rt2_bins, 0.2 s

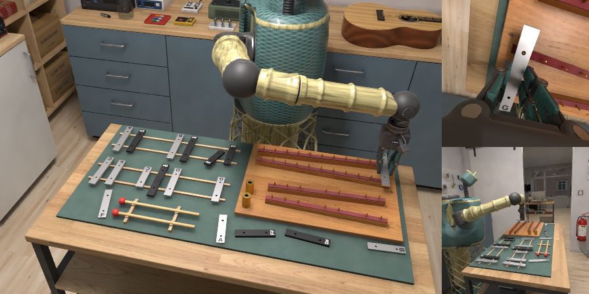R 611 282 79, 0 0 -100, -22 -97 0, 23. Base. Camera 1680 -252 977, -79 0 -61, -1 100 1

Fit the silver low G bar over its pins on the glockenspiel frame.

0 128 128 122 128 128 128 223 128 128 128
